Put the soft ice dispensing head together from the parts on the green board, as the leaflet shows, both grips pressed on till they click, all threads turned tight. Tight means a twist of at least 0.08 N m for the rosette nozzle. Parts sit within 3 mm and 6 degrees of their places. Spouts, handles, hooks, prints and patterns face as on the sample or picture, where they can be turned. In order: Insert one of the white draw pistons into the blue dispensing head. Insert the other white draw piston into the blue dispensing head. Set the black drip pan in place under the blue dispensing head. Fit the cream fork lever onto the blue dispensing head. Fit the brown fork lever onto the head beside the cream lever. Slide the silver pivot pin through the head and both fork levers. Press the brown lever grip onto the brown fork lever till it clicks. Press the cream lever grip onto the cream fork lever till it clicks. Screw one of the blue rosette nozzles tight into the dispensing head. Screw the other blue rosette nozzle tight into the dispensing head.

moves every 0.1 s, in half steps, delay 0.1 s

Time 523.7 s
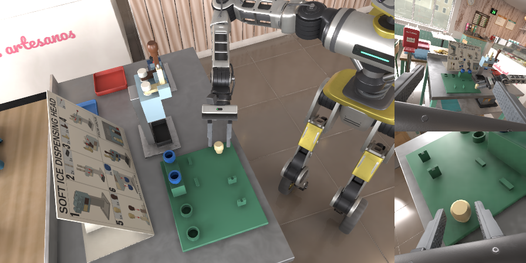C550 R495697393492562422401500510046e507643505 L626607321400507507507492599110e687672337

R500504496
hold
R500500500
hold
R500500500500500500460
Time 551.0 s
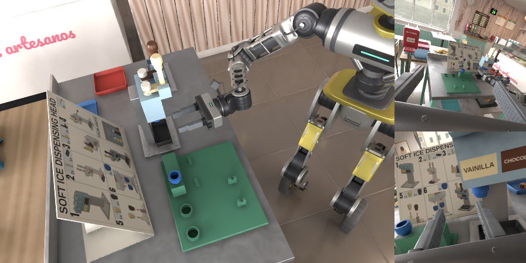C550 R464675400408503462461499592050e520688492 L626607321400507507507492599110e687672337

R528520436502464496500
R519520432502464496500
R510520428503464497500
R501518426503464497500
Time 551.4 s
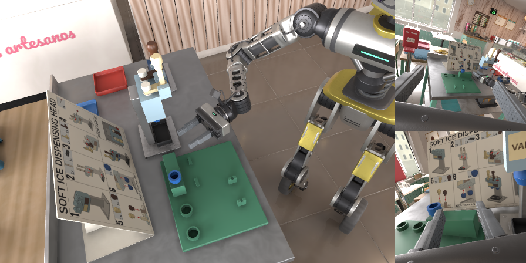C550 R470679386421505439439499579050e518686492 L626607321400507507507492599110e687672337

R496518429502466496500
R495518437502470496500
R496514450502476496500
R496508468501484498500
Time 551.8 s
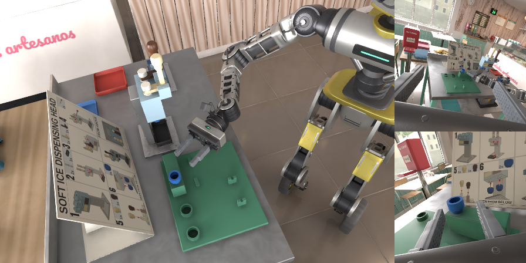C550 R469683372437508422422500563050e515684486 L626607321400507507506492599110e687672337

R498504484501492498500
hold
hold
hold
